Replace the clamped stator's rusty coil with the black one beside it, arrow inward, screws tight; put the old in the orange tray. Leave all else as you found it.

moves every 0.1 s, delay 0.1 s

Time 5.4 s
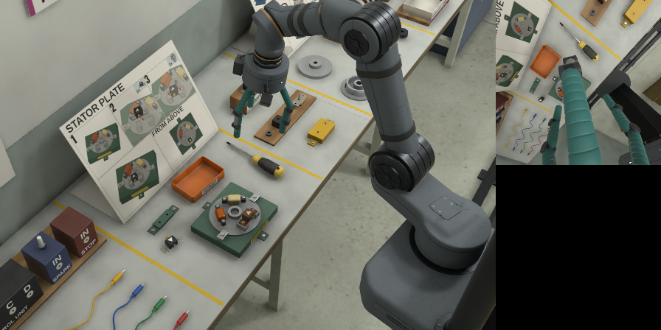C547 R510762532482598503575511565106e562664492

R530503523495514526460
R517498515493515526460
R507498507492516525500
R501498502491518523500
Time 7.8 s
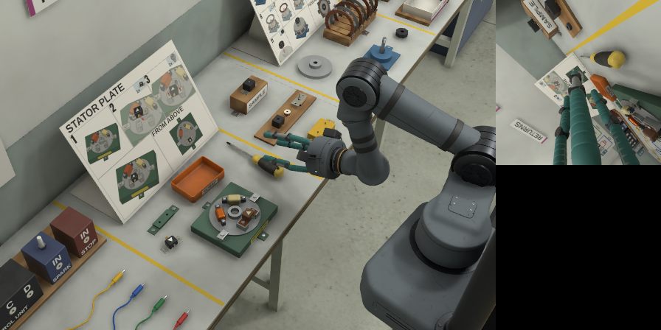C547 R517794541425527560524596487057e557718503

R501528499501505510500
R501517499
R500507499
R499502500
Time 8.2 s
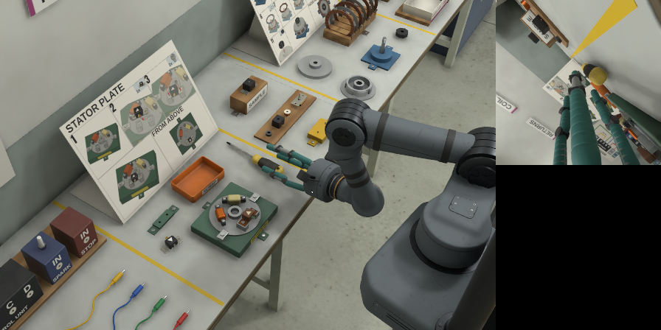C547 R517802541426519564515598488057e555732500

hold
hold
R498501503
R496503506
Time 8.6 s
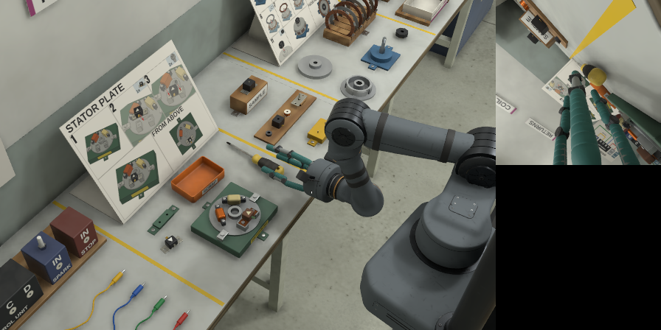C547 R517802541426520564515598487057e555732501

R493508510
R493511511
R495514508
R498515503
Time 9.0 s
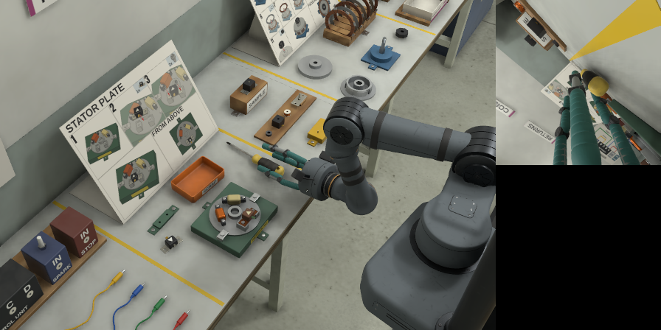C547 R514807545426520564515598487057e555736505

R500511501
R500507500499500500465
R500505500
R500503500
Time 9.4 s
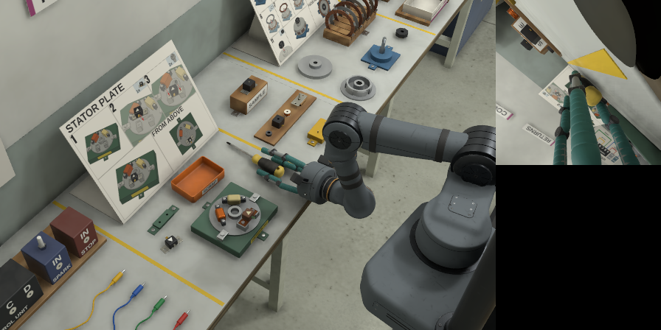C547 R514811545426520564515598487052e555739505

R500502500
R500502500
hold
R500502500
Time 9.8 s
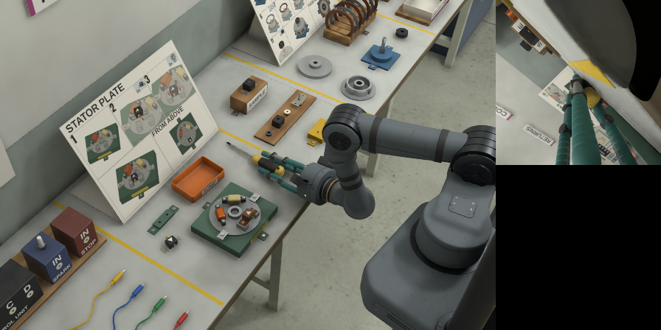C547 R514811545426520564515598487039e555740505

hold
hold
hold
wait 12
R500496500
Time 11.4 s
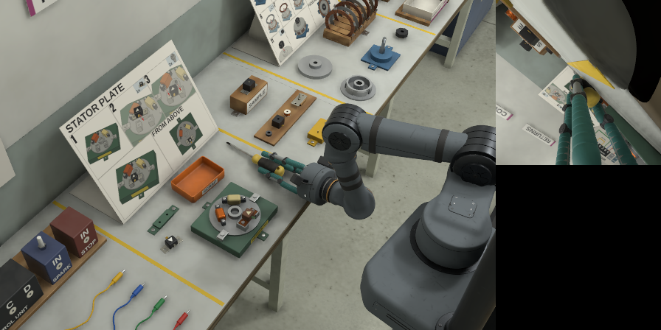C547 R514811545426520564515598487038e555740505

R500487500
R500472502496500501500
R502460504490499502500
R503451510481497503500
